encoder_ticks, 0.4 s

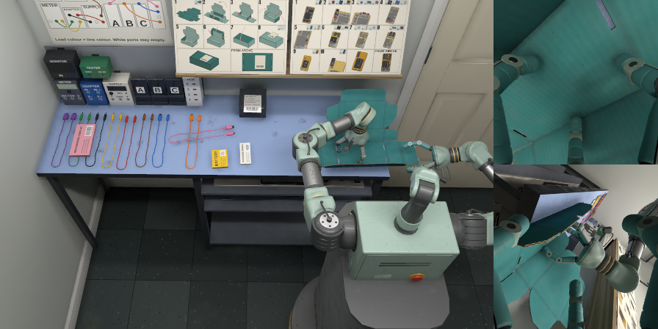R joints 36 56 -38 101 147 -74 -48, 454 -173 890, 4 94 -34, 2 34 94, 108, tips 0 -62 146, 54 31 146, -54 31 146. L joints 82 11 -86 73 -134 109 111, 562 24 817, 0 0 -100, 10 100 0, 96, tips 0 55 147, 45 -25 146, -54 -32 146. Torso joints 283. Base. Camera -623 442 2421, 57 1 -82, 1 -100 -1
2461,2684,1618,3201,3721,1205,1501,108,0,-62,146,54,31,146,-54,31,146,2978,2173,1073,2879,523,3293,3311,96,0,55,147,45,-25,146,-54,-32,146,283,0,0,2048

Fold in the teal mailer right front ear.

2470,2672,1613,3185,3719,1198,1501,113,0,-65,146,57,32,146,-56,32,146,2964,2175,1070,2884,517,3284,3318,109,0,60,147,62,-36,146,-47,-27,147,283,0,0,2048
